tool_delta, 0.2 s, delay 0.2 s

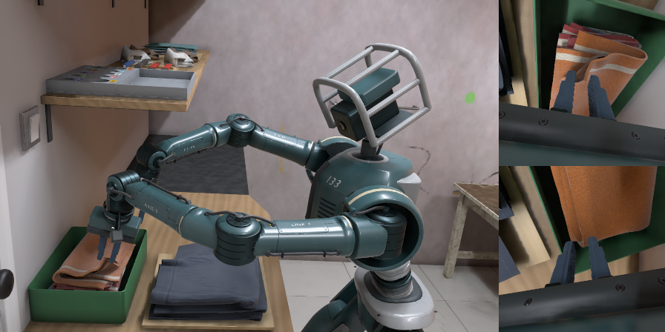R -287 580 1191, -25 97 -1, -97 -25 -5, 19. L -306 579 1018, -26 95 18, -97 -26 -5, 19. Base. Camera 1516, 2 31 95, 100 -6 0

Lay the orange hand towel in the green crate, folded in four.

R499506463503501500514 L492495461503500499514 B500500500
